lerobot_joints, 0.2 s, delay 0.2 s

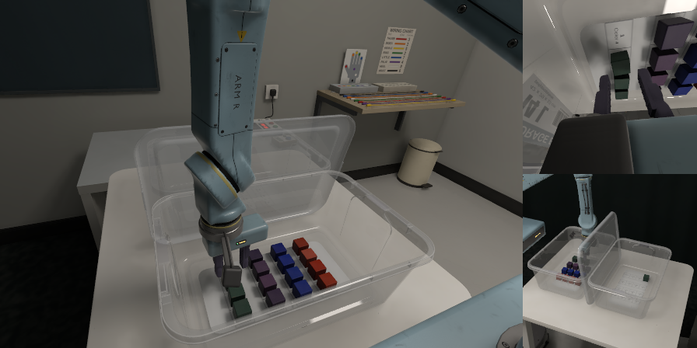R joints -31 55 -2 120 14 7 8, 425 210 59, -1 0 -100, 9 -100 0, 36. Torso joints 595. Base. Camera 100 298 441, 79 -37 -49, -39 -92 6
{"j1.pos": -31.5, "j2.pos": 54.8, "j3.pos": -1.9, "j4.pos": 119.7, "j5.pos": 13.8, "j6.pos": 7.0, "j7.pos": 7.9, "grip.pos": 50, "t1.pos": 595.2, "forward.pos": 0.0, "left.pos": 0.0, "turn_left.pos": 0.0}

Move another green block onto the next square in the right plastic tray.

{"j1.pos": -30.5, "j2.pos": 58.5, "j3.pos": -1.0, "j4.pos": 118.4, "j5.pos": 14.4, "j6.pos": 4.1, "j7.pos": 8.3, "grip.pos": 50, "t1.pos": 595.2, "forward.pos": 0.0, "left.pos": 0.0, "turn_left.pos": 0.0}
